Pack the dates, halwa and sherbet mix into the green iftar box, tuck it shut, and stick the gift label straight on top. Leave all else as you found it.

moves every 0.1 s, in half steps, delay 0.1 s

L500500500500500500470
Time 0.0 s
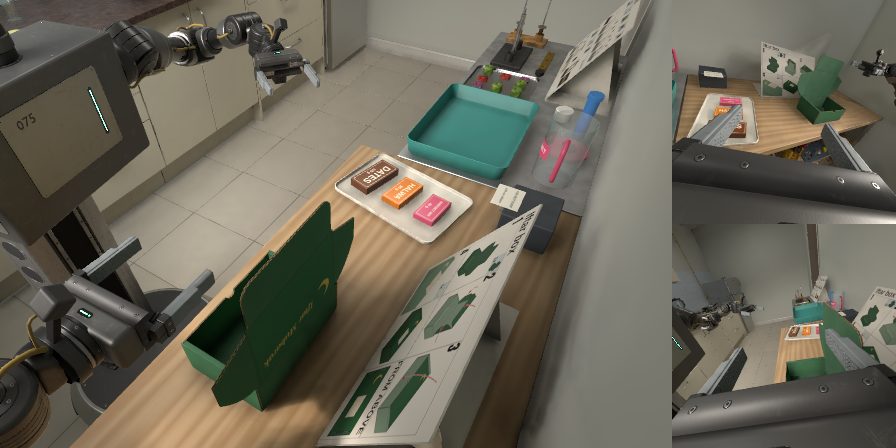C545 R448604336547508588588499453110e356627280 L476626488543514411411493455110e393639578

L505506495500498500500
L515518489502496502500
L530538474501492506500
L547558461502488509500
L562576450502484511500
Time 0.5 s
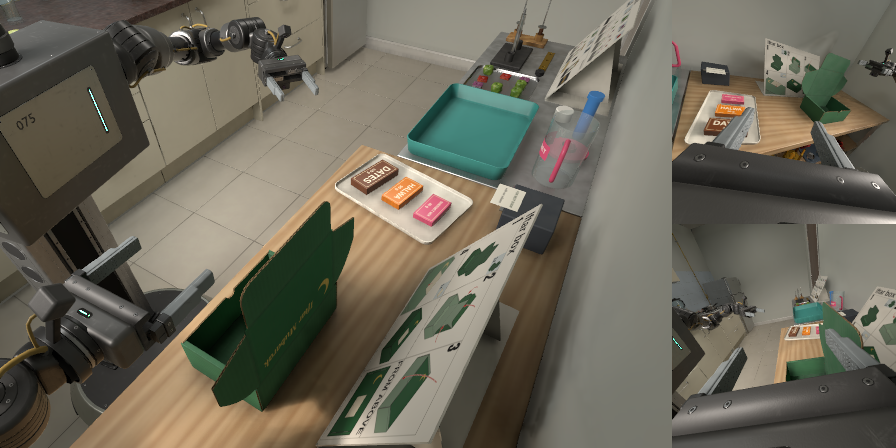C545 R448604336547508588588499453110e356627279 L480631485546516413413491452080e395638578

L567584445503482513500
L567582445503480515500
L564574453505478515500
L555558463506474518500
L546540475505470522500
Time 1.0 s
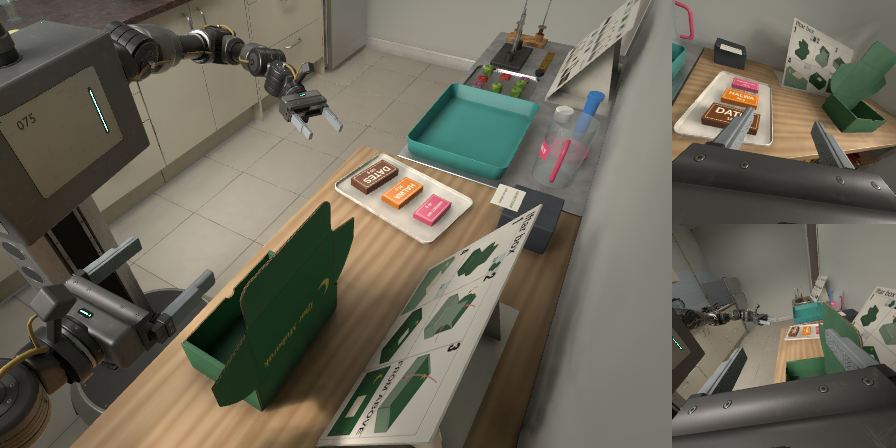C545 R448604336547508588588499453110e356627280 L495649473557524421422483439080e412636575

L538522486505468524500
L530512492505466524500
L528506496507466524500
L528506496507466526500
L529506496507466526500
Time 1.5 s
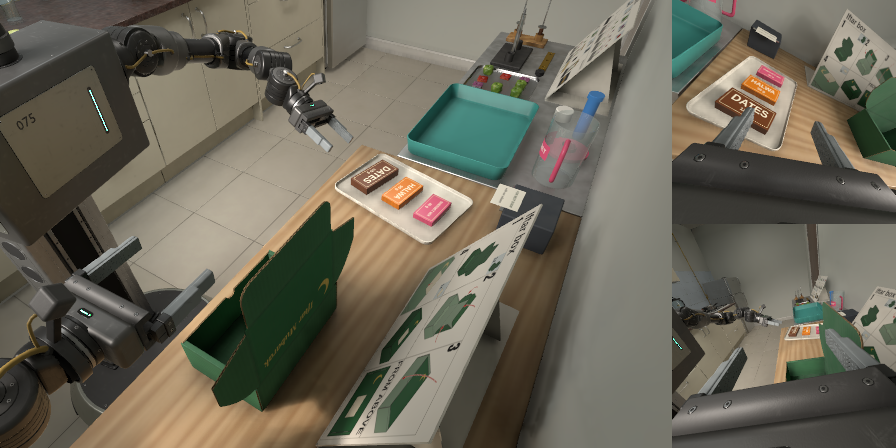C545 R448604337547508588588499453110e356627280 L504654470569540440446474420080e425638568

L528506496507464526500
L525506497507466524500
L525506497507466526500
L523506497507468524500e595460423
L521504497507470522500e587442429
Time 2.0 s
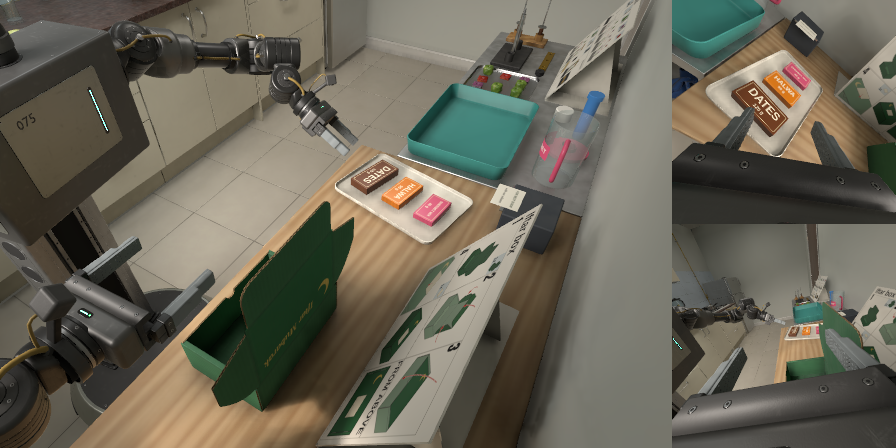C545 R448604337547508588588499453110e356627280 L510656469573557462476469408080e445636554

L519504496506472520500e573414449
L517502496506474520500e563390455
L516502500506474520500e553380454
L516504500505472522500e548380451
L518506500505468524500e540384437
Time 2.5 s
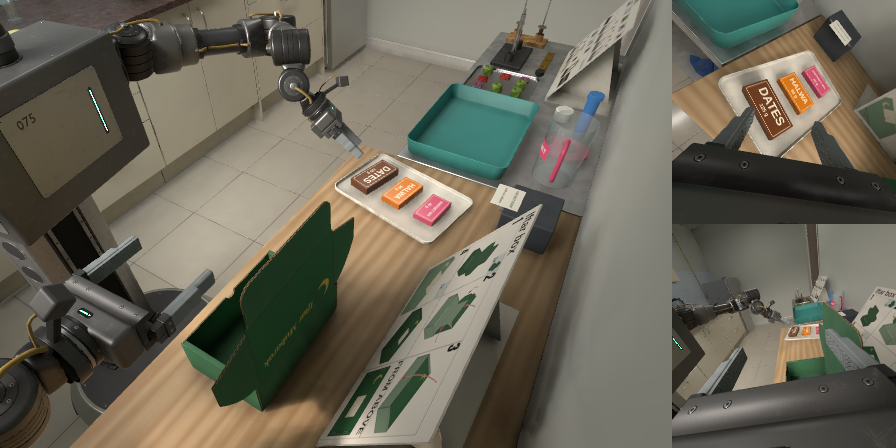C545 R448604336547508588588499453110e356627279 L515657468569570481502472404080e462616541

L521504498507466526500e539394425
L521504498507466526500e532408421
L519504496507466526500e526422420
L519506498507466524500e522438419
L515506497507466524500e518448420
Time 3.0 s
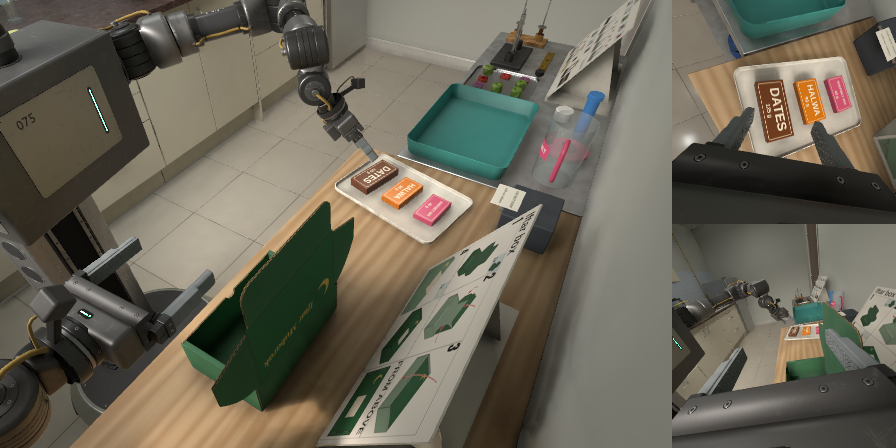C545 R448604336547508588588499453110e356627280 L520658467555583503534480408080e470592525

L513510499507466524500e516460420
L509514498507466526500e511466421
L509516498507468524500e511478423
L507514497505472522500e507482430
L504510499505478515500e505492448
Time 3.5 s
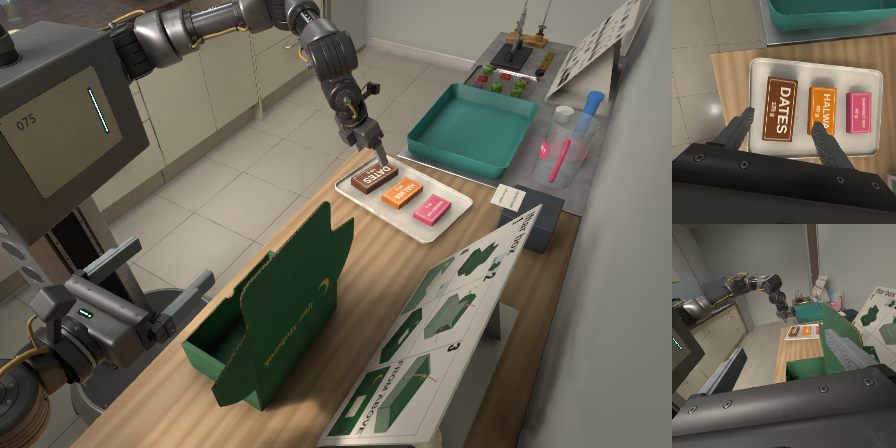C545 R448604336547508588588499453110e356628280 L523661467534592520561495421080e474582506

L502506500502486509500e503496468
hold
L500500500500498502500
hold
L500500500
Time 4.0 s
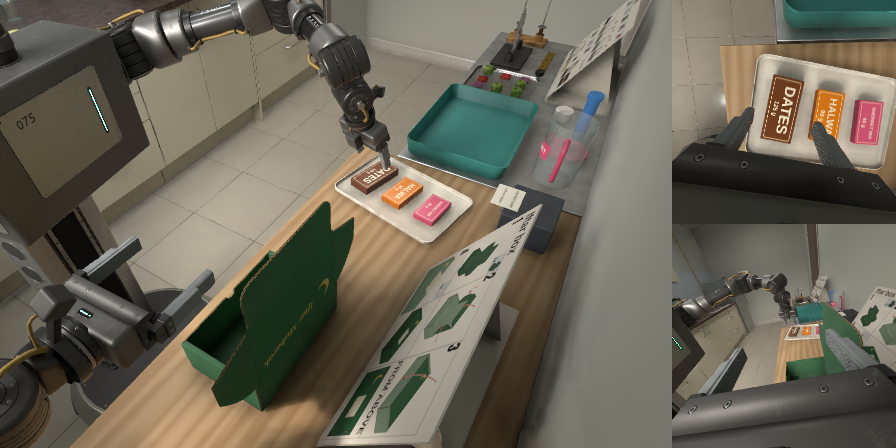C545 R448604336547508588588499453110e356627280 L523662467526593524567500426080e475581499

hold
L502510502e498496498
L505522505e499496496
L510540510e500498492
L513556515e504512493
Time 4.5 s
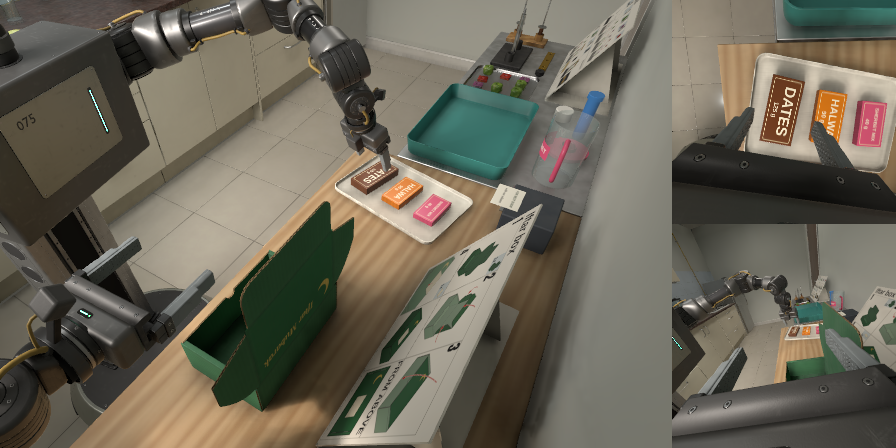C545 R448604336547508588588499453110e356628280 L524665467526593524567500426080e474581498

L513562515e507526495
L512558513e509534498
L508542508
L503528505
L502512500
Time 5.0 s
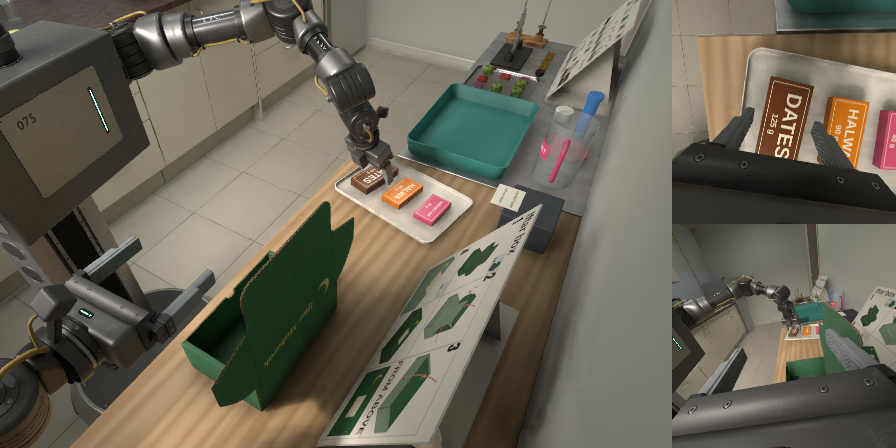C545 R448604336547508588588499453110e356627280 L526678470526593524567500426080e476586497

hold
L500500500
L500500500500500500460
L500500502500500500460
L500500500500500500460
L500500500500500500460
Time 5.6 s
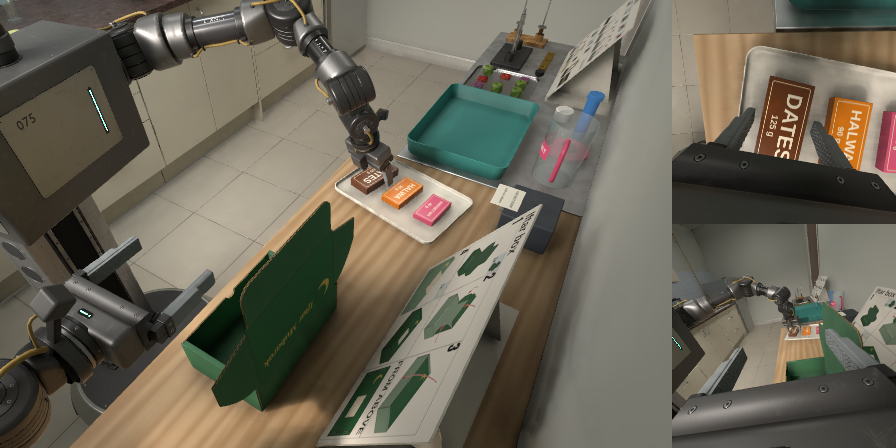C545 R448604336547508588588499453110e356627280 L526679470526593524567500426070e476587497

L500500500500500500490
L500500500500500500490
L500500500500500500490
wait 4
L500492500
L500484500
L500466500
L498454502
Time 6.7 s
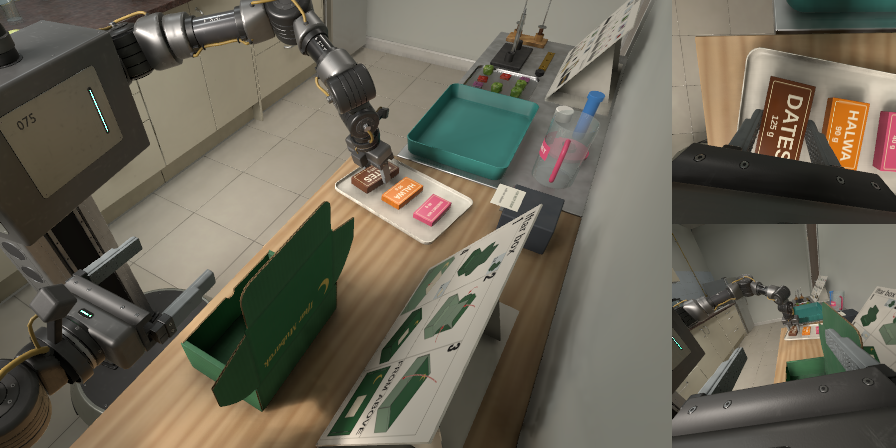C545 R448604336547508588588499453110e356627280 L527677470526593524567500426057e476587497

L498446500
L498446500
L500458500
L500472500
L500486500
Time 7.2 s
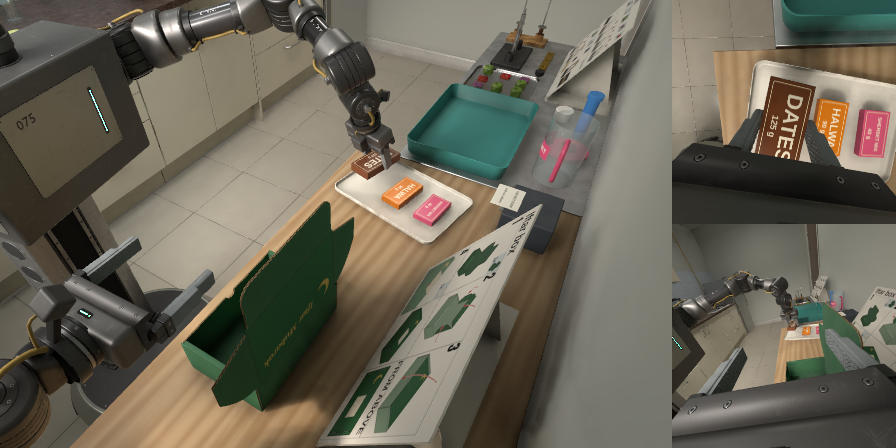C545 R448604336547508588588499453110e356627280 L526666470526593524567500426057e474580498

L500494500
hold
hold
B504500495
B515500481
R500500498 L501500496 B530499462
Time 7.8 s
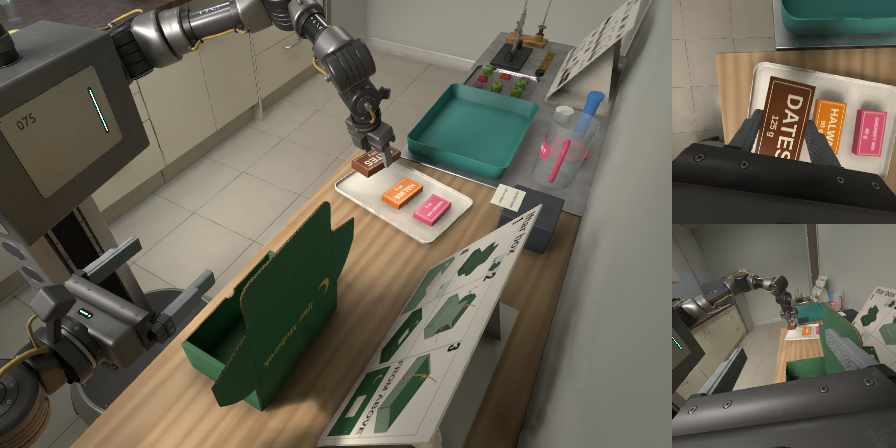C545 R448604336547508588588499453110e356627279 L527665470526593524567500426057e475579498

B540498449
R505508487 L507504487 B543498446
R500504492 L501500494 B537498454
B525499469
R494492511
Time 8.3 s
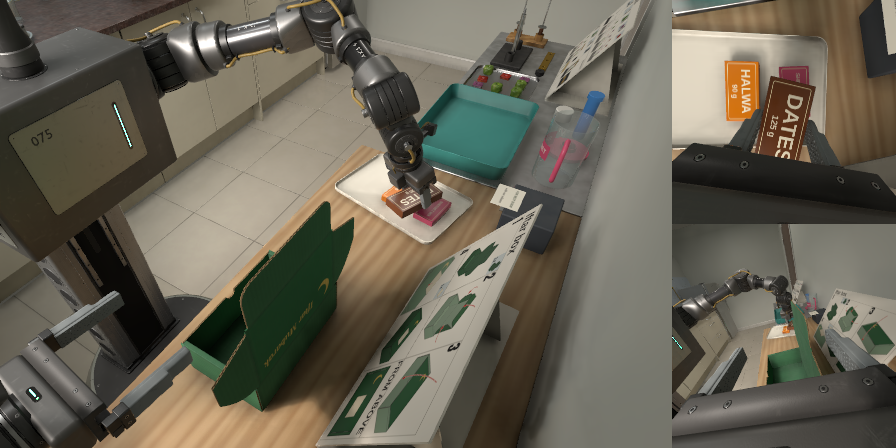C545 R448605311561508579579500439110e347627271 L547666430529593520554501416057e499579467

L495494513498500498500
R497494512
hold
hold
hold
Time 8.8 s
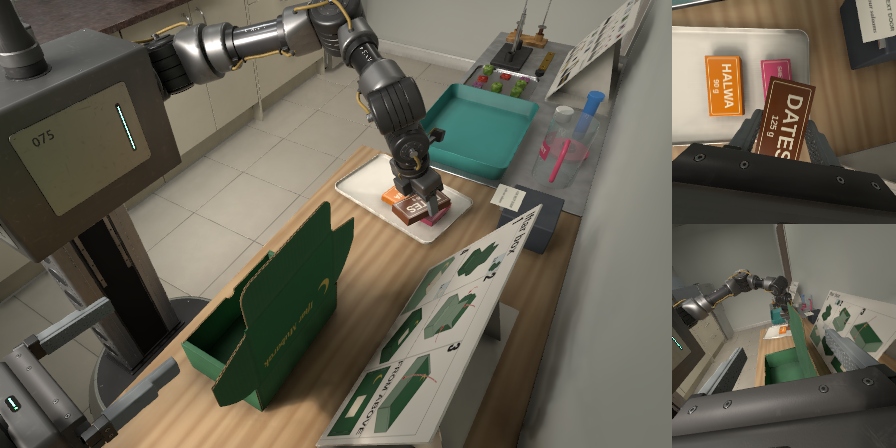C545 R447603310562508578578499437110e346627270 L549665427531593519553500415057e502579463

hold
hold
hold
hold
hold
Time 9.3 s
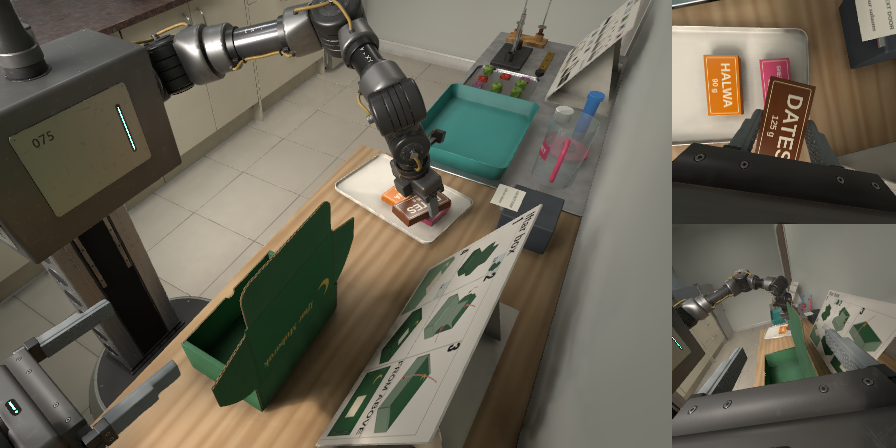C545 R447604309562508578578499437110e346627270 L549665426531593519553500415057e502579463

L487490495500502500500e496486499
L472480488500506500500e490468498
L446466474500512500500e484454497
L424460463500518500500e477440491
L406464455500522500500e476442487
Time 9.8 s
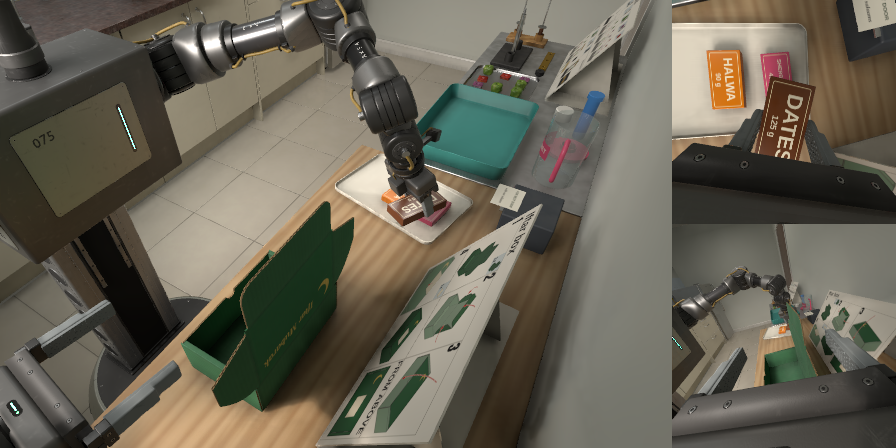C545 R447604309562508578578499437110e346627270 L544662424532593518549500413057e501575463

L394474450500522502500e480454479
L389484447500522502500e477458466
L387490446502522502500e471456455
L385492446502524500500e469460446
L383492445500524500500e471470444
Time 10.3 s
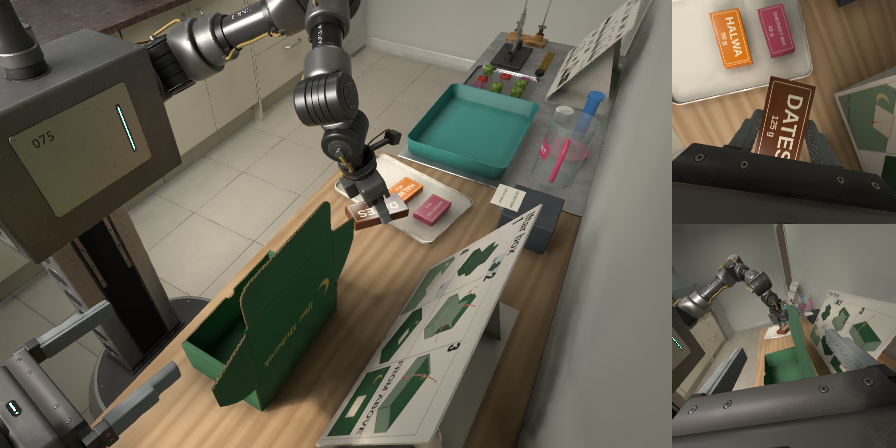C545 R447604309562508578578499437110e346627270 L520657412534593512533500406057e495563457

L385492446500524502500e470476440
L389492445500524502500e467478435
L393494437500526502500e461482426
L399494427500528502500
L417496410500534502500
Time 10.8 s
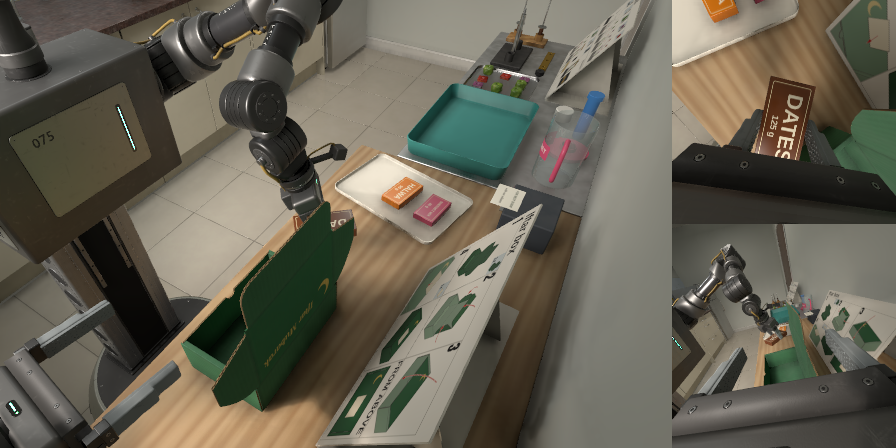C545 R447604309562508578578499437110e346627270 L493655399536593505513500401057e487556442

L435498397500538500500
L445500387500542500500
L450500382500542500500e455508427
L453498381500542500500e452508430
L453498381498542500500e453512434
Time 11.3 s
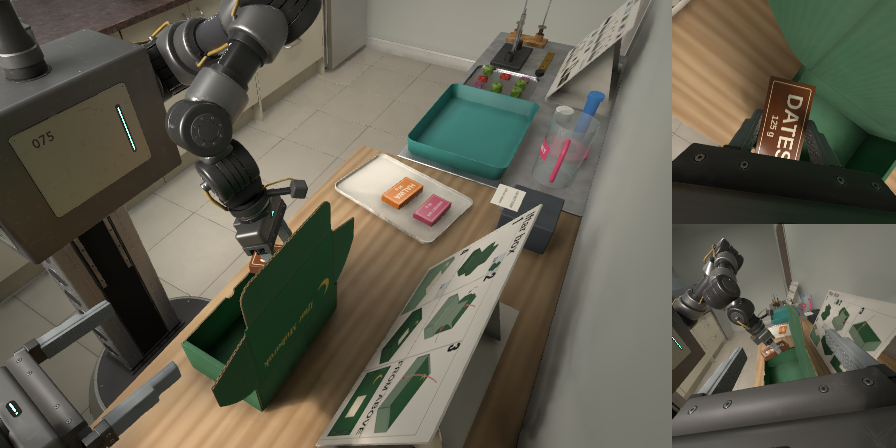C545 R447604309562508578578499437110e346627270 L476655374535593494482501402057e477557423

L452498385498542500500
L456498394498540500500
L467498419498530500500
L478498444498520500500
L490498473498510500500
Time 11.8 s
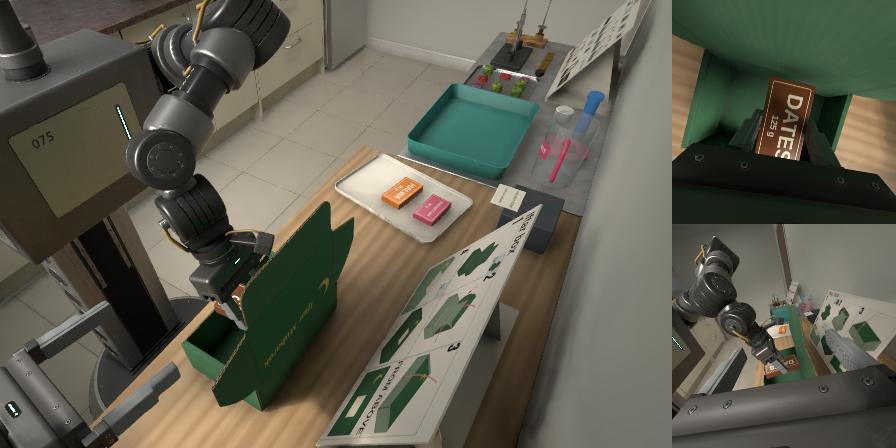C545 R447604309562508578578499437110e346627270 L465655348531593483451501413057e466561409

hold
L500500500
hold
hold
L500512500
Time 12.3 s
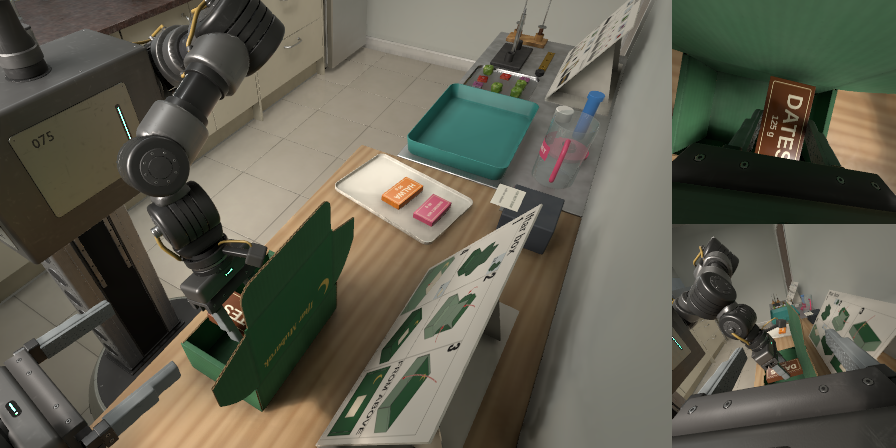C545 R447604309562508578578499437110e346627270 L464655345531593481447500415057e465561407

L502528500
L502554498
L504572499
L502582498
L504578499
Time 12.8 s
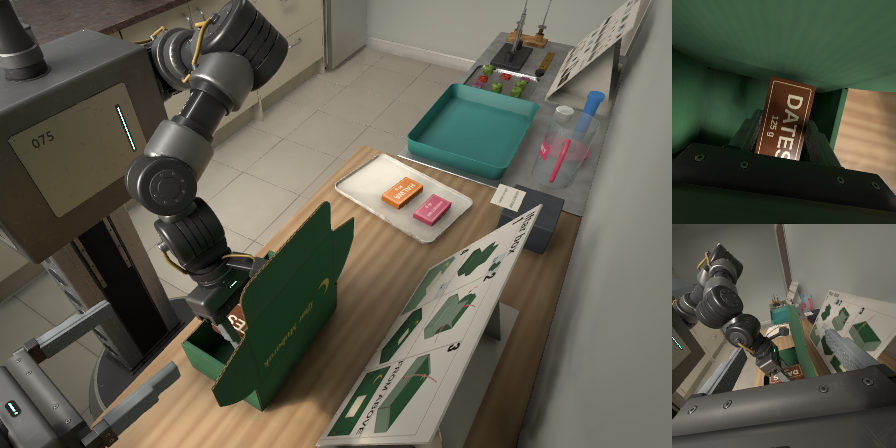C545 R447604309562508578578499437110e346627270 L464664345531593481448500415057e466568405

L502564498e515560487
L500548500e520556494
L500528502
L500516502500500500512
L500508500
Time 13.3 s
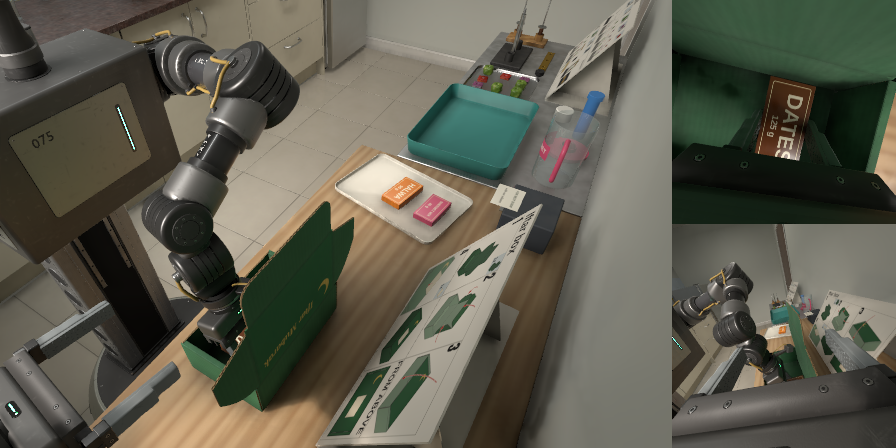C545 R447604309562508578578499437110e346627270 L465678344531593481448500415057e470581402

hold
hold
hold
hold
L500488502
L499474504
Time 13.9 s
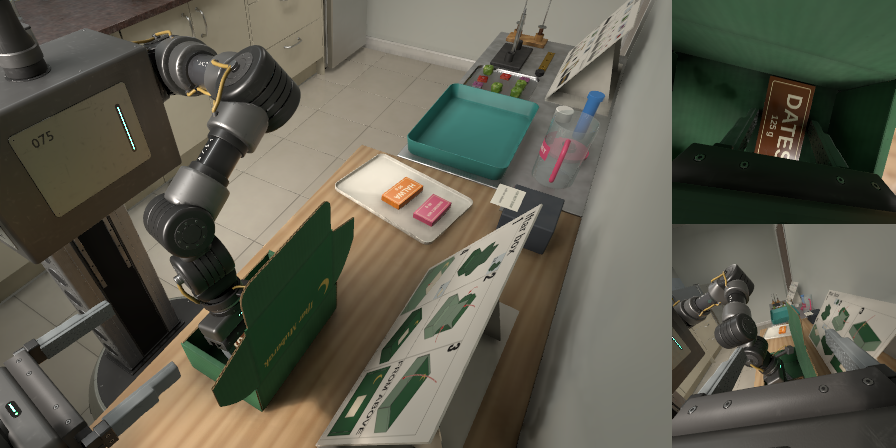C545 R447604309562508578578499437110e346627270 L465679344531593481448500415069e470582401

L499448506500496500500
L500428510500490500507
L503412521500482500500
L511414535500474500500e496436528
L522434560500468500500e500430539
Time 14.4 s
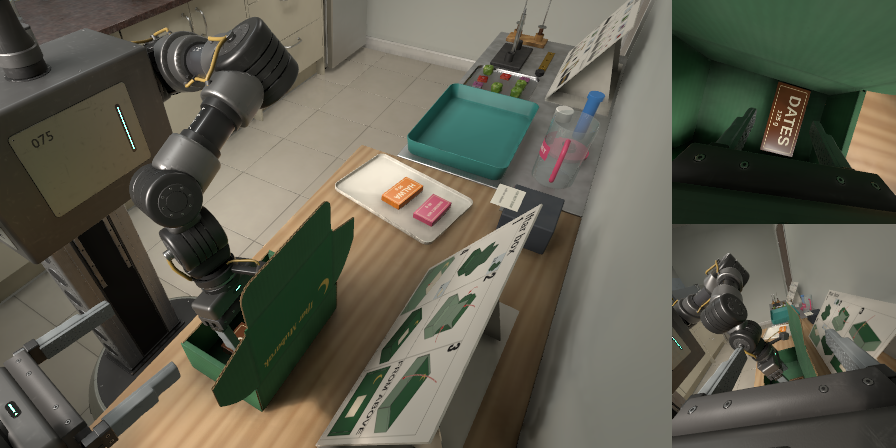C545 R447604309562508578578499437110e346627270 L465664347532593483454500411076e470573404

L535458583500466500500e514440550
L543478604502464500500e524448559
L547490613502464500500e529456564
L548496617502462500500e534466567
L547496619500462500500e542478571
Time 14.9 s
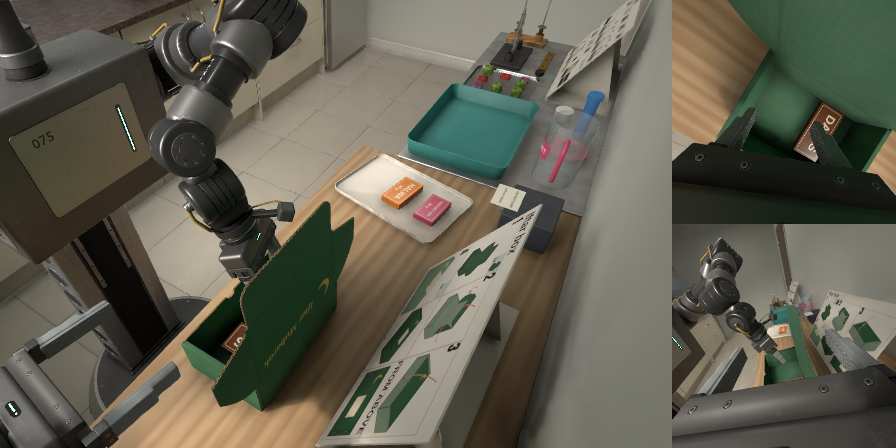C545 R447604309562508578578499437110e346627270 L474656369536593493482500402076e473559416

L548496617500462500500e545486575
L552496616502464500500e544490579
L558500609502466500500e543496581
L567500603502466500500e543500585
L577500597500468500500e540504587
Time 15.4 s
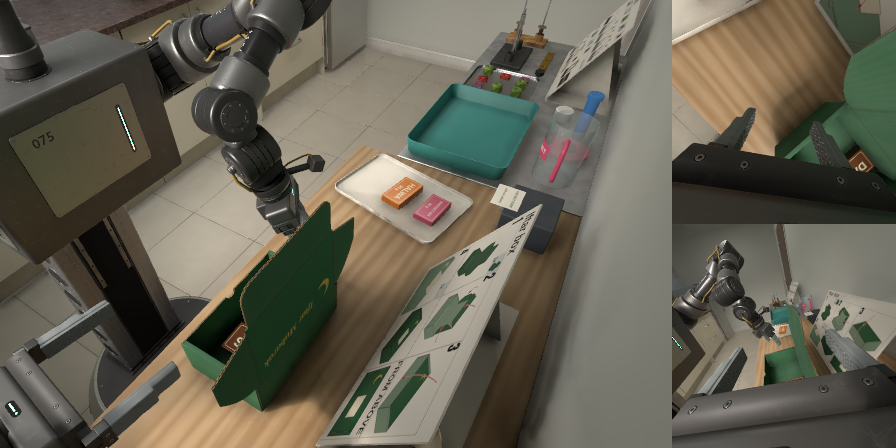C545 R447604309562508578578499437110e346627270 L487656396536593504512500401076e483555435

L582500592500470500500e536506588
L583500588500470500500
L585502588502470500500
L585502586502470500500
L587500589500470498500
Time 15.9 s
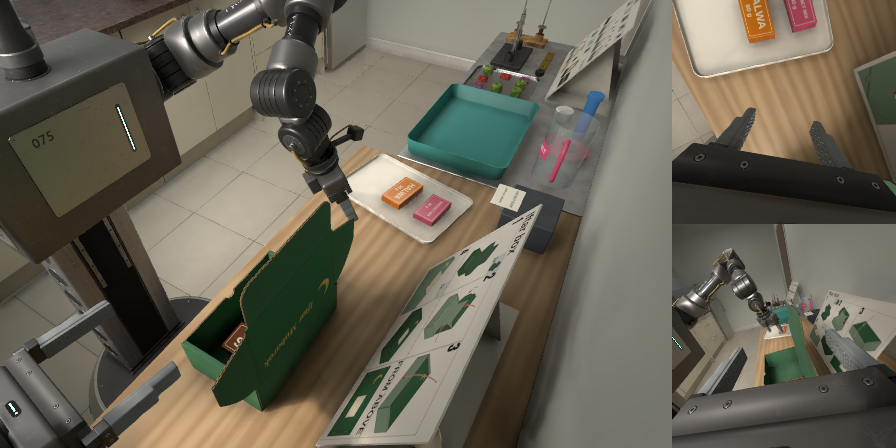C545 R447604309562508578578499437110e346627270 L507656418533594513537500407076e492557456

L585500588500470498500e514514577
L585502588500472498500e509514570
L581506586500470500500e509518559
L578512581500470500500e511524552
L570522573500472500500e512528538
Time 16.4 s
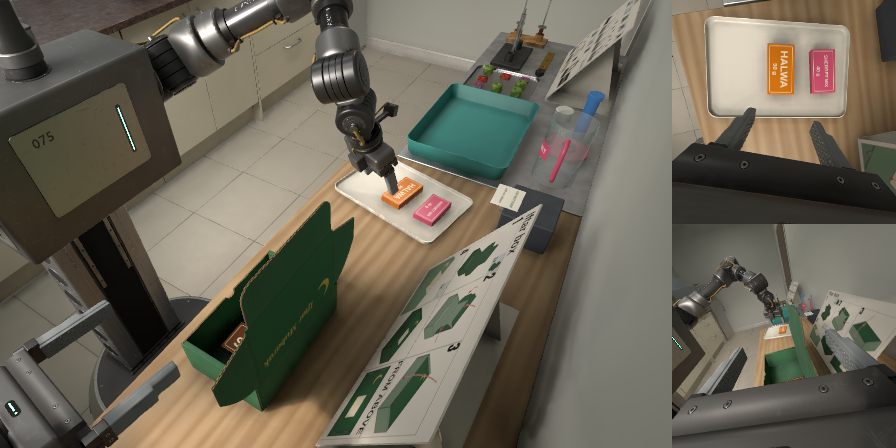C545 R447604309562508578578499437110e346627270 L527657439529594521559500419076e496562474

L560528562500474498500
L545524547500480498500
L528518531500486498500e510526512
L513508515
hold
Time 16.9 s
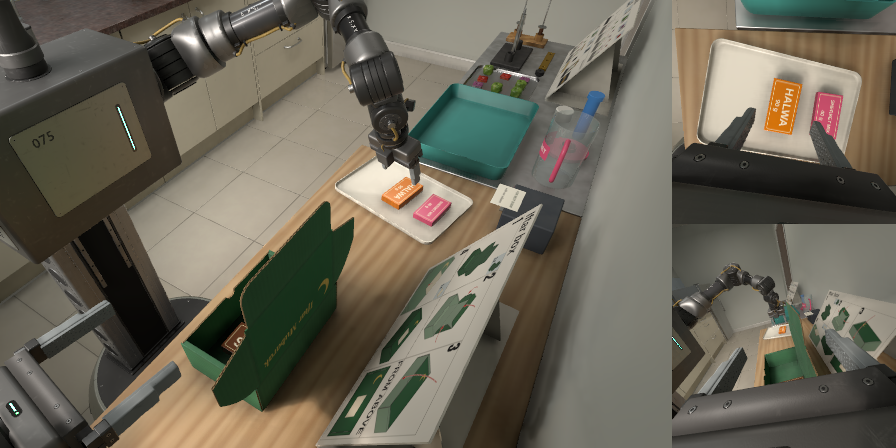C545 R447604309562508578578499437110e346627270 L538662451525593525572500430076e499568481

hold
L500500498
hold
hold
L503512505
L507526508
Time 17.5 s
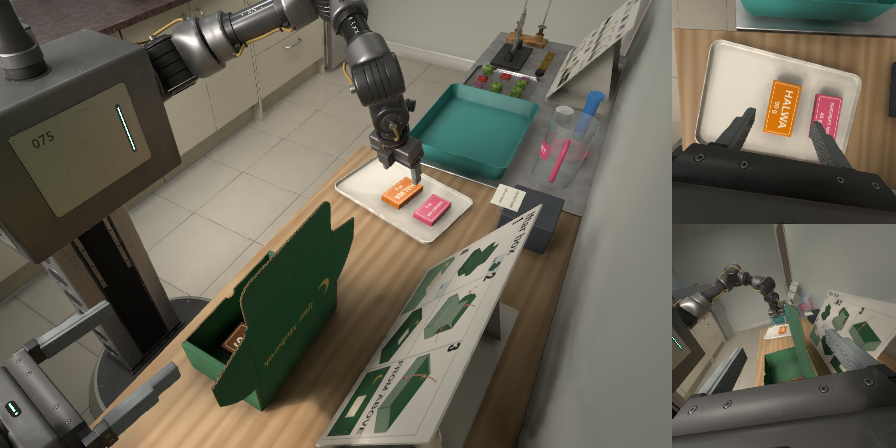C545 R447604309562508578578499437110e346627270 L539662451525593526572500430076e499569481

L512546513
L515560516
L515564516
L510558512
L507540508500500500500e510536500
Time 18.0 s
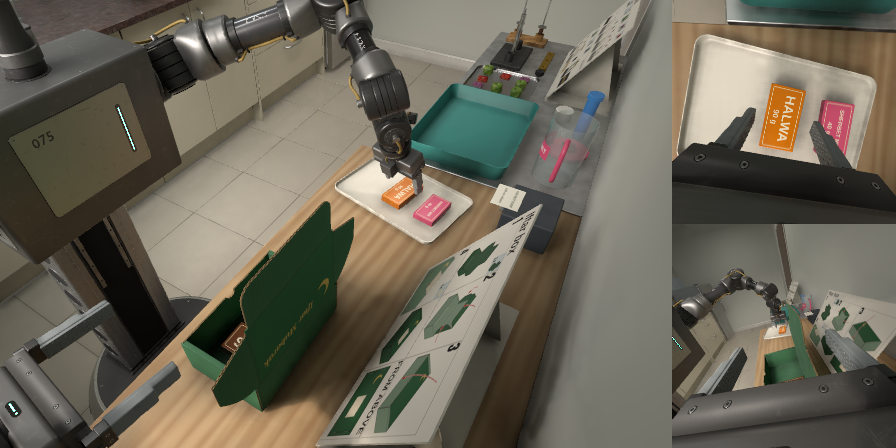C545 R447604309562508578578499437110e346627270 L541673454525593526572500430076e501576482

L503526505e507530506
Le505520505
L500504500
hold
L498500500500500500460
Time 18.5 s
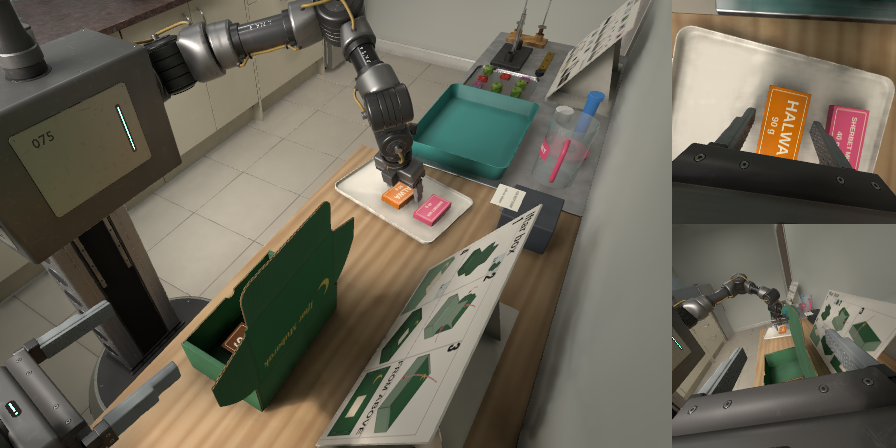C545 R447604309562508578578499437110e346627270 L543679455525593526572500430076e503582483

L500500500500500500460
L500500500500500500460
L500500500500500500460
L500500500500500500490
L500500500500500500490
